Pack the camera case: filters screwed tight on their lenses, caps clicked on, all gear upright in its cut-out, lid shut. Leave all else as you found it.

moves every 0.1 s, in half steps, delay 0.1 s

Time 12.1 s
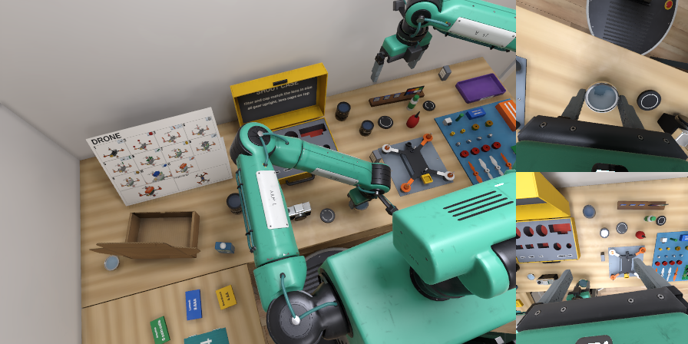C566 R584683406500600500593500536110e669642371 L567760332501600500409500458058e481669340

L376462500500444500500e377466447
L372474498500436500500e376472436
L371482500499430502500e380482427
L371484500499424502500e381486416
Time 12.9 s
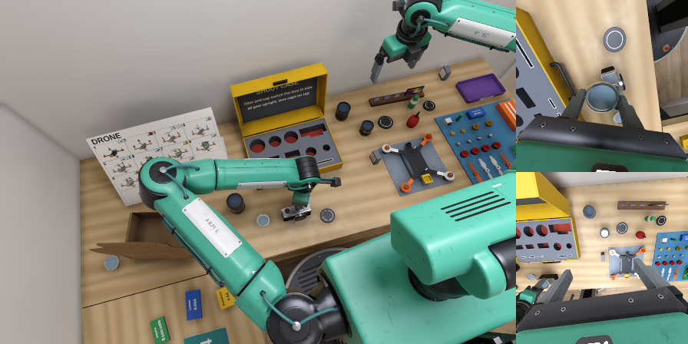C566 R584683406500600500593500536110e670642371 L515748333501600500482501402058e432659309

L370486498499432502500e427498385
L371484500500438500500e438498384
L371490500500446500500e451502390
L374494499499456502500
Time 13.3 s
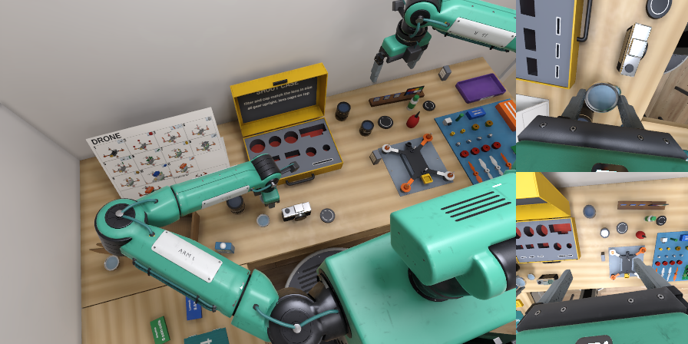C566 R584683406500600500593500536110e670642371 L488745333501600500533500406058e415658284

L386504501499470502500
L405516499499484502500
L443526499502494501500
L479528499502498501500
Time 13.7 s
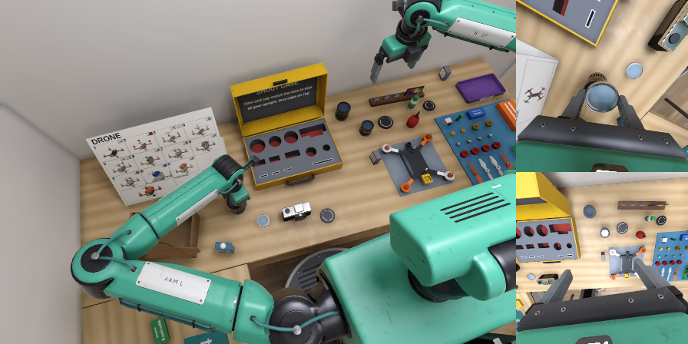C566 R584683406500600500593500536110e670642371 L464746334501600500554499416058e409660265

L497518501
hold
hold
hold
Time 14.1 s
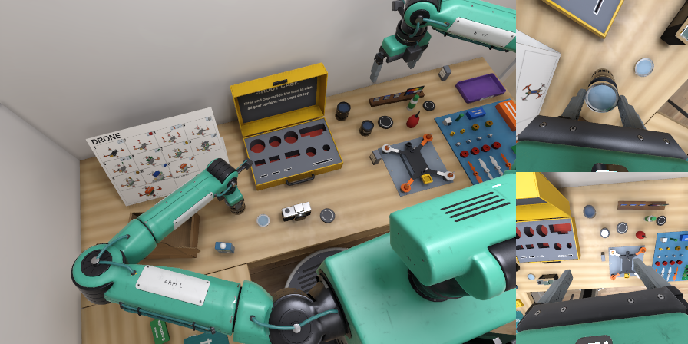C566 R584683406500600500593500536110e669642371 L461750334500600500555500417058e408662264

hold
hold
L503498499
L505498498
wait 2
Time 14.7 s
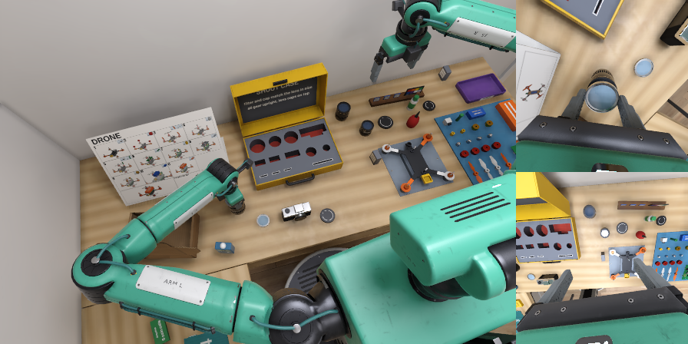C566 R584683406500600500593500536110e669642371 L461750334500600500555500416058e408662264

hold
L500506500
L500514500e502500510
L501516498499500502500
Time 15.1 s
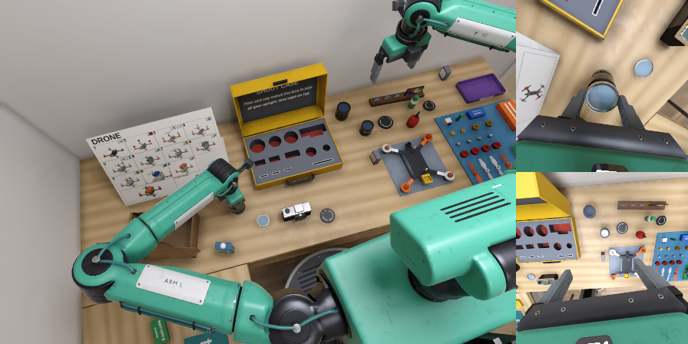C566 R584683406500600500593500536110e669642371 L462751334500600500555500416058e408662265

L501514498
L501512498
L501510498500504500500
L501506498500530500500
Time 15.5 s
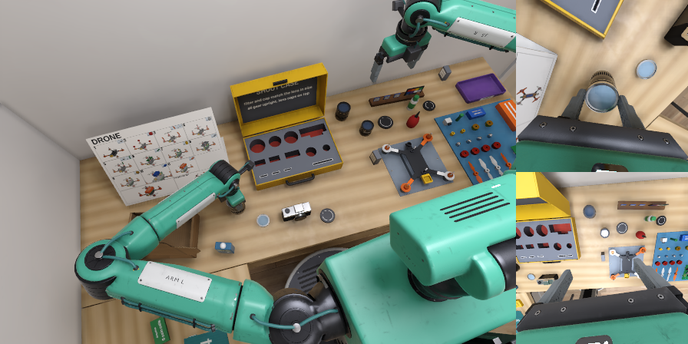C566 R584683406500600500593500536110e669642371 L462754334500600500555500416058e409663267

L501506498500562500500
L501506498500588500500e500494504
L501506498500604500500
L501506498500610500500
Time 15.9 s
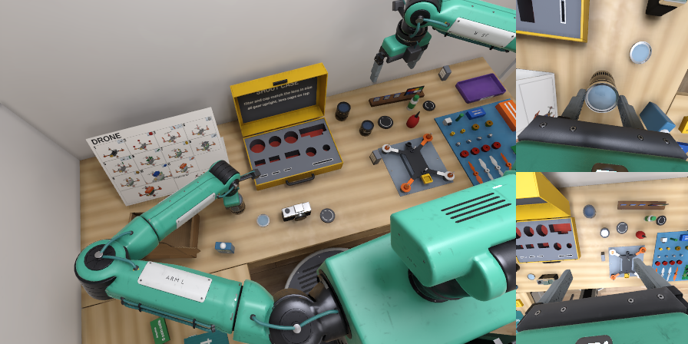C566 R584683406500600500593500536110e669642371 L462754334500600500510500400058e409662267

L501506498500612500500e502498505
L501506498500612500500
L501506498500612500500e503494508
L501506498500610500500
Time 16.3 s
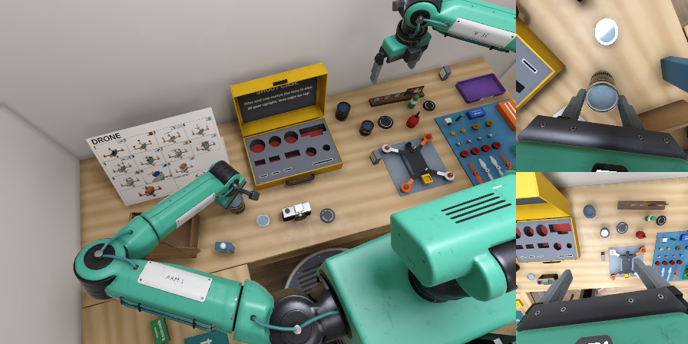C566 R584683406500600500593500536110e669642371 L462754334500600501435501424058e409661267

L501506498500610500500
L501506498500612500500
L501506498500612500500e497518496
L501506498500612500500
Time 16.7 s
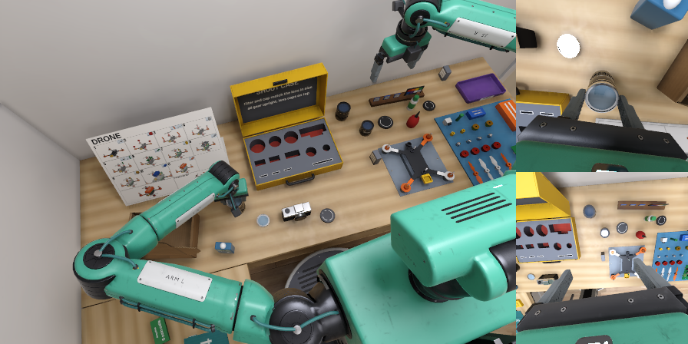C566 R584683406500600500593500536110e669642371 L462754334501600501400501493058e409661267

L501504498500612500500e502504505
L501504498500612500500
L501504498500612500500
L501504498500610500500e504496511
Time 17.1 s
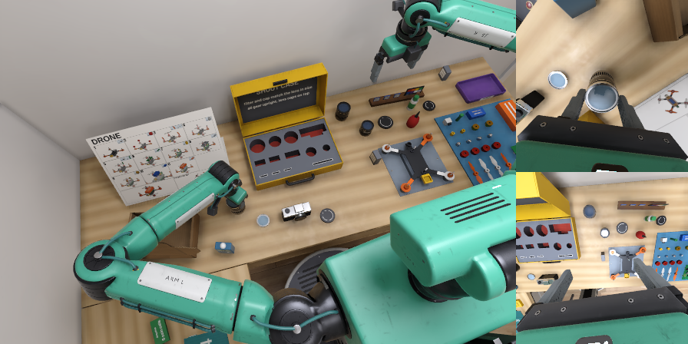C566 R584683406500600500593500536110e669642371 L461754334501600500426500567058e409662266

L501504498500610500500
L503504499500612500500
L503504499500612500500e501496507
L502504496500612500500
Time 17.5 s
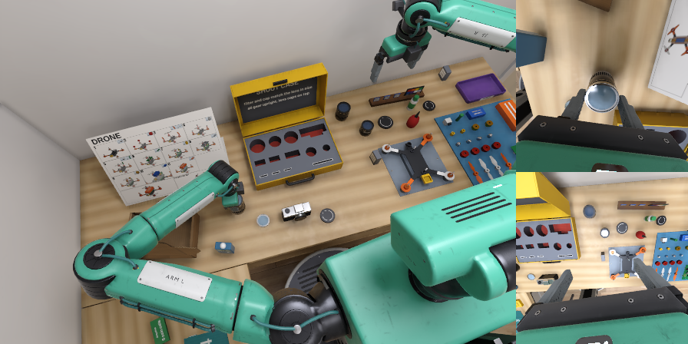C566 R584683406500600500593500536110e669642371 L462754334501600500497500600058e409661267

L502504496500612500500
L502504496500612500500e498518499
L502504496500610500500
L502504496500610500500
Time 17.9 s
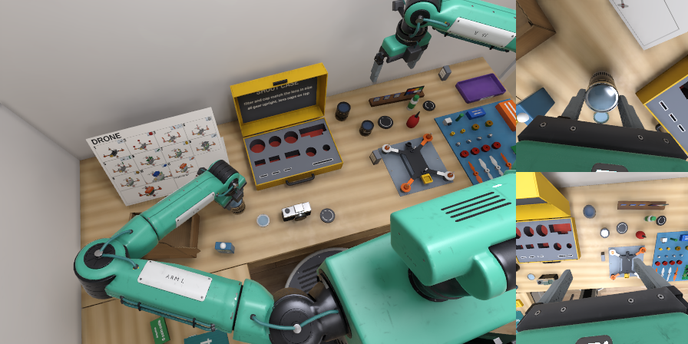C566 R584683406500600500593500536110e669642371 L462754334501600500570500572058e409661267

L502504496500612500500e504494511
L502504496500612500500
L502504496499610502500
L502504496499598502500
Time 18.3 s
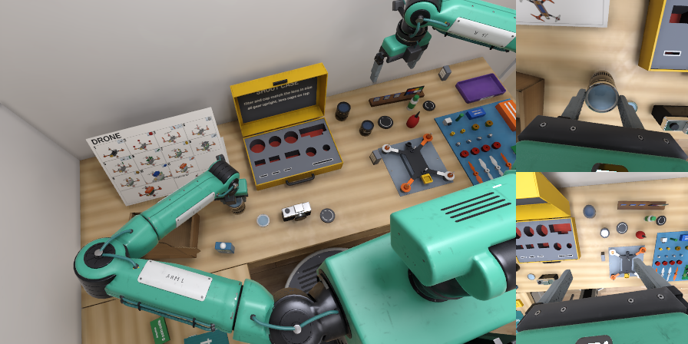C566 R584683406500600500593500536110e669642371 L462754334501600500600499501058e409661267

L500504496500580500500e502496505
L500504496500548500500
hold
hold
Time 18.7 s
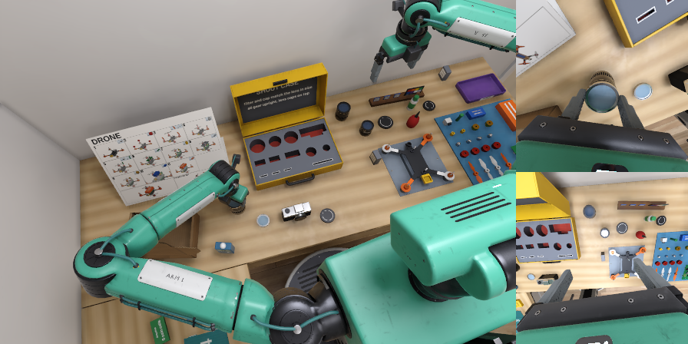C566 R584683406500600500593500536110e669642371 L462754334500600500589500455058e409660267

hold
R488510483502500501479 L502482496
R474522467504500502500 L502460496
R452538448510496503500 L511436501500490500500
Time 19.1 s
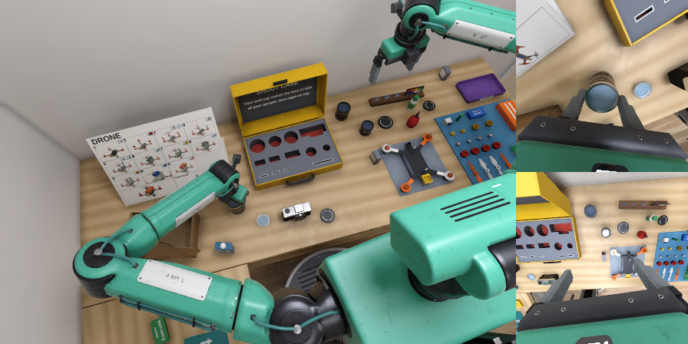C566 R582685404500600501593500536098e669642371 L462752334500600500589500455058e409660267

R435552436517494506500 L523426502500472500500
R422560431525492512500e470504517 L538430505500438500500e509468518
R417560433532490516500 L547444509500408500500e512470530
R416558435540488519500 L548458507500392500500e516476536
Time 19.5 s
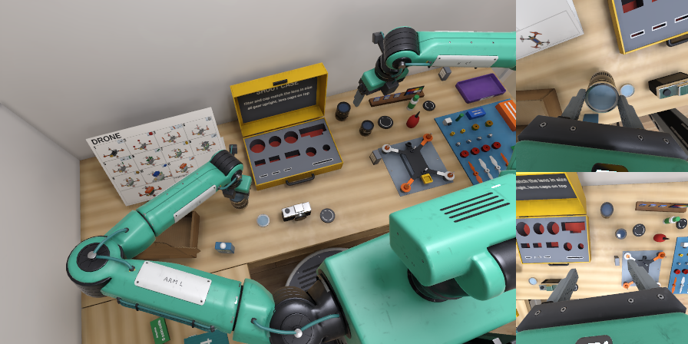C566 R567696391494599515592499540089e665644374 L467739335500600499599499485058e410655267

R416558435544486523500 L544468506500388500500e513482533
R418558432548484525500 L539472506501386498500e515480529
R422556427549482528500 L535472506501386498500
R426556422550482531500 L533476505500386500500
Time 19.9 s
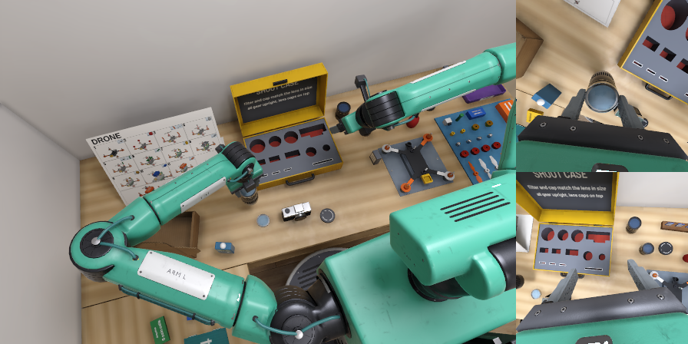C566 R550708378476586545587499549089e653644379 L476733336501600499579500561058e412650273

R431554418549482532500 L531476504500388500500e513484524
R435554413546484533500 L531478504500388500500e515480525
R442550412543486532500 L530476503500390500500e514480522
R453540422530488525500e344528496 L526480501500408500500e511484519
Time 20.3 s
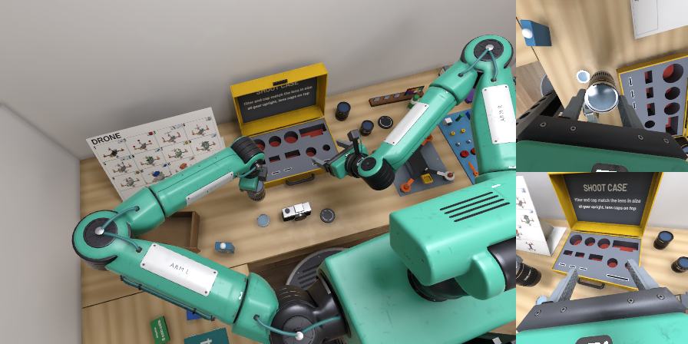C566 R535720361453559565581499559089e627656386 L482729338501600499509501600058e415646278

R466530437520492518500e326432465 L519484502502430501500e509486513
R473524449516494512500e315394438 L515486501502440501500e510488511
R472528451514496511500e325434425 L516486499501436498500e510488511
R465536443513496511500e351502431 L521482501501418498500e512484517
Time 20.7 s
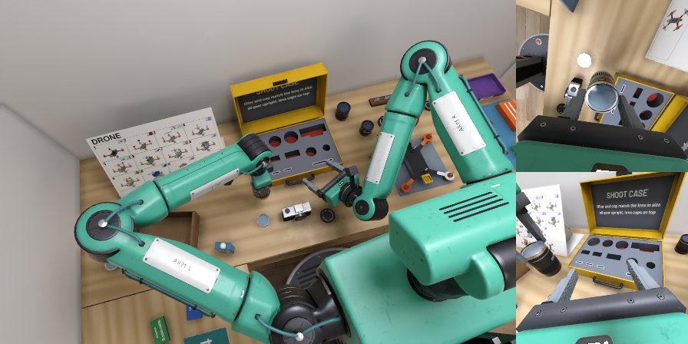C566 R528727348442541570577500564089e591650380 L486726338501600500458500591058e417643281

R461542437509496509500e381546443 L529480505500400500500e516478521
R471534450506498505500 L534478508500390500500e520474523
R482520469 L533476505500388500500e523472522
R492508485 L531476504500386500500e522470519
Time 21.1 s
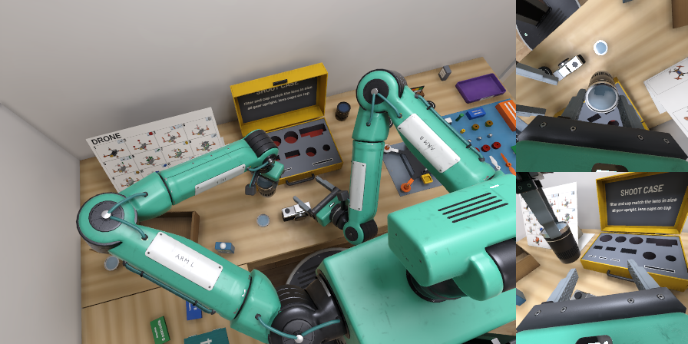C566 R520735337438533571575500566089e565655368 L491723339501600501408501540058e420639285

L532476502500386500500e525470521
L533476505500388500500e527468522
L535474506500388500500e533466525
L538472505500386500500e534458521
